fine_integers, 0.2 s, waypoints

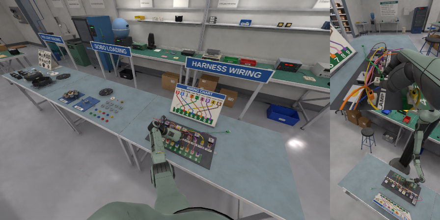R 583 391 859, 62 4 -78, 17 -98 8, 2, tips 17 40 149, 23 69 151, 8 54 76, -14 52 68. Base. Head 46 42. Camera 89 60 1660, 52 53 -67, 72 -70 0
58309,39089,85932,29315,2995,10258,225,1704,4012,14931,2292,6878,15125,843,5415,7570,-1352,5188,6759,0,0,0,7978,7332

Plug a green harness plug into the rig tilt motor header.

59103,38475,87221,29294,2971,10307,0,2004,5112,14631,2311,5870,14826,839,5364,7597,-1350,5194,6755,-20,0,0,7950,7332
